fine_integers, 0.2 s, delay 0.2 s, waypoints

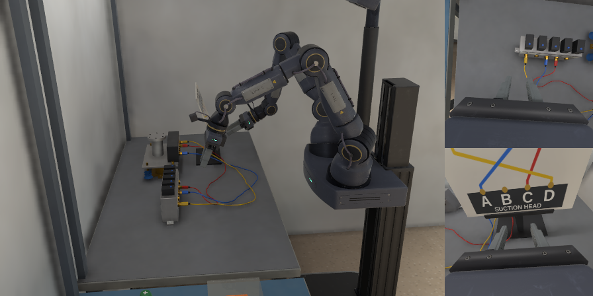R 469 -399 981, 87 1 -50, 1 -100 0, 50. L 594 189 1085, 36 1 -93, 2 -100 0, 32. Base. Camera 590 1620 1715, -4 -93 -38, -100 5 -3
46857,-39924,98133,-27142,-65,-15703,4982,59438,18876,108544,-30849,-279,-5769,3229,0,0,0

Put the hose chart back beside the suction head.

done
